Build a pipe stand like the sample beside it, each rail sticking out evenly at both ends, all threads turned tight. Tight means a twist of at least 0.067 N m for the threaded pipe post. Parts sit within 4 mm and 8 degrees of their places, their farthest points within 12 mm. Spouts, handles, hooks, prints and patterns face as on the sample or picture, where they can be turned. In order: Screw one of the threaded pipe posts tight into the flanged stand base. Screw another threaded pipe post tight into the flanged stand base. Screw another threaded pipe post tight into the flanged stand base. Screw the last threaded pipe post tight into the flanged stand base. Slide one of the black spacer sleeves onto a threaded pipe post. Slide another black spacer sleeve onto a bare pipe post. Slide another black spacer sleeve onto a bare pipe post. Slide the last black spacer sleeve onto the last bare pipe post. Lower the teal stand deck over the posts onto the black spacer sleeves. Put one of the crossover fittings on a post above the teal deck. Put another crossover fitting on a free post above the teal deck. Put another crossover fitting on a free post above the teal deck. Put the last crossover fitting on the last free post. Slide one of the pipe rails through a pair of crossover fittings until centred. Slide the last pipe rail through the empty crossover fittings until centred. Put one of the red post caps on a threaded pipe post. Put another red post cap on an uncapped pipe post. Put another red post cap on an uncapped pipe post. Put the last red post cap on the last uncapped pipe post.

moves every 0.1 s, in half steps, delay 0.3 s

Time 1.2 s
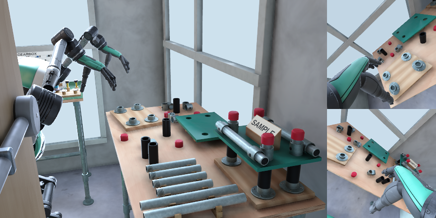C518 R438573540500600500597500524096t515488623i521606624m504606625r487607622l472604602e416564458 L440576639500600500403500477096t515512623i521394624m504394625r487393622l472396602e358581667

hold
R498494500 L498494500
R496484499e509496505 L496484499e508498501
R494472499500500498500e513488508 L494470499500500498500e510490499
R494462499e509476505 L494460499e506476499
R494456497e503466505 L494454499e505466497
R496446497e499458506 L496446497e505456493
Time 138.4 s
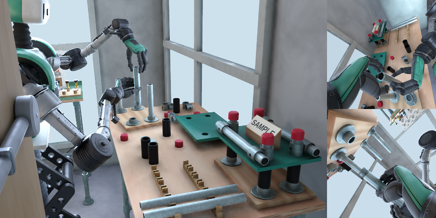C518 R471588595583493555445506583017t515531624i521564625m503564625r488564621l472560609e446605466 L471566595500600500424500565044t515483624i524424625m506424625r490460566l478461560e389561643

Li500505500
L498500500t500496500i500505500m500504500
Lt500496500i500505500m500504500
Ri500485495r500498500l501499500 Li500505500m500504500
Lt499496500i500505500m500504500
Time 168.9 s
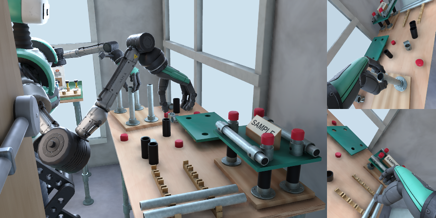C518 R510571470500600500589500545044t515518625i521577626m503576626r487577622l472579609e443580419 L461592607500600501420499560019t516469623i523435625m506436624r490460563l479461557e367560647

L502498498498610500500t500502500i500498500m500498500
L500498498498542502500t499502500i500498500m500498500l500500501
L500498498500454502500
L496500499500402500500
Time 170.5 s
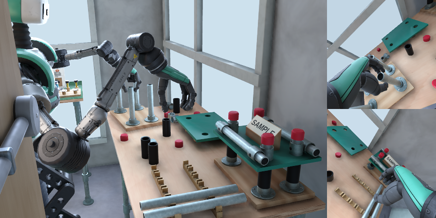C518 R510571470500600500589500545044t515518625i521577626m503576626r487577622l472579609e443580419 L461592607500600499407500462028t515475624i524431625m506431625r490460566l479461559e370561646

L495500503500612502500t501481494i499507498m500507497r500500497l500500497
L499500504498612500500t502474490i498510496m499513494
L502500502498610500500t501477492r500500497
L504498503498610500500t500477492i498511496m499514494r500500497l501499498e514504500
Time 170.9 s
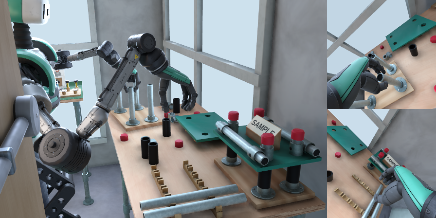C518 R510571470499600500589500545044t515518625i521577626m503576626r487577622l472579609e443580419 L462592607500600500404500471021t516472625i524436625m506435626r490460566l479461559e368561647

L503498505498612500500i498512496
L503498505496614499500t500488497i499505499m500506498r500500499l500500499
L504498503496614499500t500500499i500499500m500499500r500500502l500501501
L506500501498614500500t500501500i500499500m500498500r500500502
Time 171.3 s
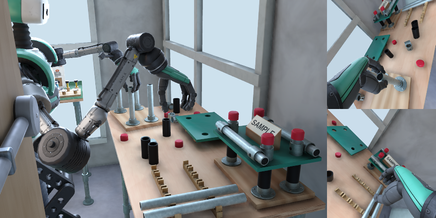C518 R510571470500600500589500545044t515518625i521577626m503576626r487577622l472579609e443580419 L461592607499600501413499548018t517469624i523437624m505436625r490460563l479460556e363558647

L504500501498614500500t499502500i500499500m500498500
L502498498498560500500t499502500i500499500m500498500
L500498498500472502500t499503500i500498500m500497500e476490509
L496498499500410502500t499503500i500497500m500497500
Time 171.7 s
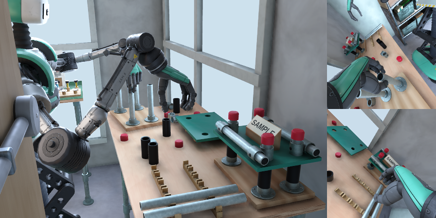C518 R510571470500600500589500545044t515518625i521577626m503576626r487577622l472579609e443580419 L461592608501600501475500597021t518470624i524434625m505434625r490460563l479461556e380566644

L494498499500390500500
L496498499500386498500t499502500i500499500r500500501l500500501
L500498498500386498500t499502500m501499500r500500502l500500502
L501498496498388498500t499502500i500499500
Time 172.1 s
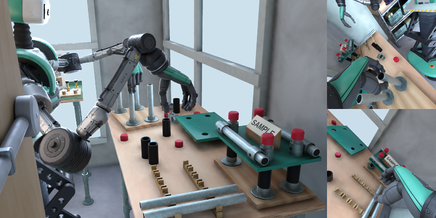C518 R510571470499600500589501545044t515518625i521577626m503576626r487577622l472579609e443580419 L462592608500600501471499596027t517474624i524432625m505431625r490460563l479461557e379565645

L501500496498392498500l500500502
L501500496500392500500t499501500r500499501
L500498498500390500500
L502498498500386498500t499496500i500504500m500505500e570530494
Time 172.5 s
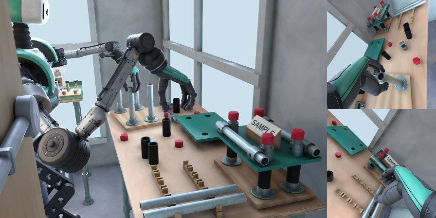C518 R510571470499600500589500545044t515518625i521577626m503576626r487577622l472579609e443580419 L461592608500600501410499544031t516476624i524431625m506430625r490460565l479461558e363558647

L502498498500386500500
L502498498502410500500t500496500i500504500m500505500
L500500498502454500500t500496500i500504500m500504500
Li500504500
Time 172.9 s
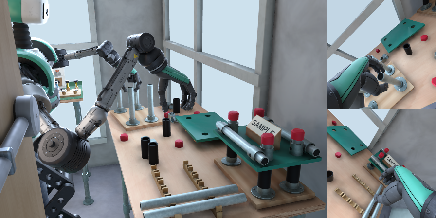C518 R510571470500600500589500545044t515518625i521577626m503576626r487577622l472579609e443580419 L461592607500600500406500466031t515476624i524430625m506430625r490460566l478461559e368561647

Lt501491498i499503499m500504498r500500499l500500499
Lt502483495i499506498m500509496r500500497l501500497
Lt502478492i498509497m500512495
L500500500500508502500r500500497
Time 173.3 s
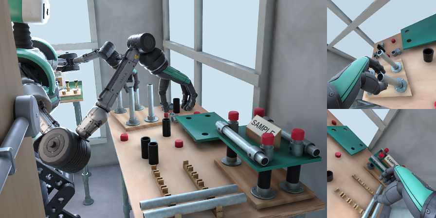C518 R510571470499600500589500545044t515518625i521577626m503576626r487577622l472579609e443580419 L462592607501600500427501431022t515472624i524436625m506435626r490460566l478461559e380565644

L500500500500546502500t501478493i499511497m499513495r500500497l501500498
L500500500500586502500t501482494i499509497m499511496l501500498
L498500502498608500500t501481494r500500497l500500498
L498500502498612500500t501479493m500511496r500500497l500500498
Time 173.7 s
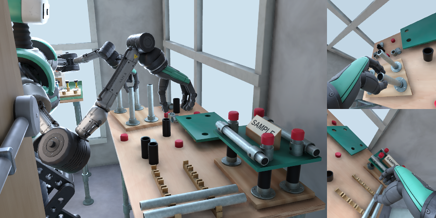C518 R510571470500600500589500545044t515518625i521577626m503576626r487577622l472579609e443580419 L462592607500600500426500433019t516470624i523436625m507436625r490460563l479461557e380565644

L500500502498612500500t500477492i499510497m500511495l500500498
L500500502498610500500i499511497m500512495r500499497l500499498
L500500500496610497500t495478492
L500500498498610498500t490480492m501510496l500499499e547524497
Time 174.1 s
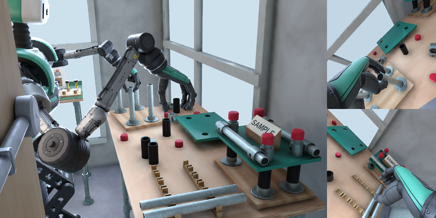C518 R510571470500600500589500545044t515518625i521577626m503576626r487577622l472579609e443580419 L461592607499600500400499497018t517470624i523436625m506436625r491460560l479461554e364558647

L500498500502460500500t487481493r499499499l500499499
Lt485483493
L499498504
Lt490481493i499506498m499513495r500498499l500499499
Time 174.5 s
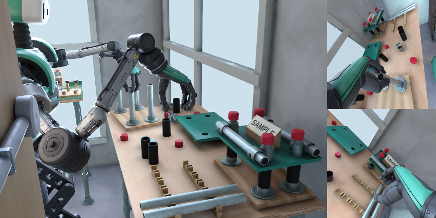C518 R510571470500600500589500545044t515518625i521577626m503576626r487577622l472579609e443580419 L461592607500600500428500569014t526466623i524437625m505438624r491459557l479460552e367560647

L505500509500498500500
L503500508500506500500t491485495i499502499m499510496
L503498508502518500500t491487496i499501500m500509497
L503500510502528500500t492489496i499500500m500508497
